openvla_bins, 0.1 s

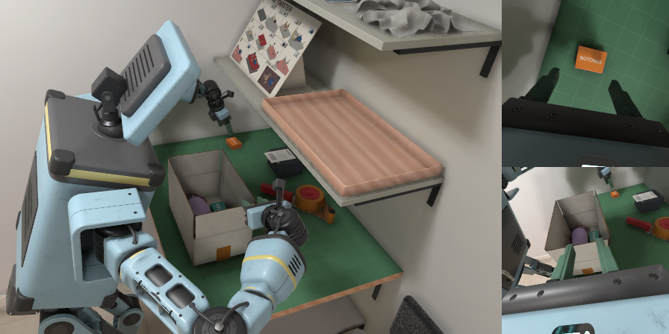R 5 97 1141, -40 -21 89, 91 -18 36, 36. L -112 -172 1867, 24 67 70, 53 52 -67, 82. Base. Camera 1861, 7 -81 -58

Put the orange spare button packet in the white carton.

128 128 128 128 128 128 83 131 132 132 128 128 128 190 128 128 128
